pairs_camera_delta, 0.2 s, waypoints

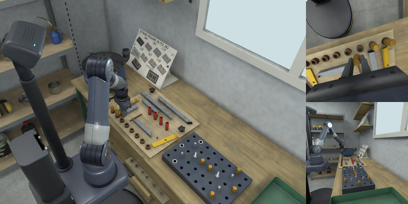R -176 67 1499, 0 73 68, -64 -53 56, 23. Base. Camera 1169, 1 -73 -68

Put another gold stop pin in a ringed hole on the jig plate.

position x=+86 y=+15 z=-32 rotation rx=+0.1 ry=+0.2 rz=+0.3 grip=-23 | base forward=+0 left=+0 turn_left=+0.0
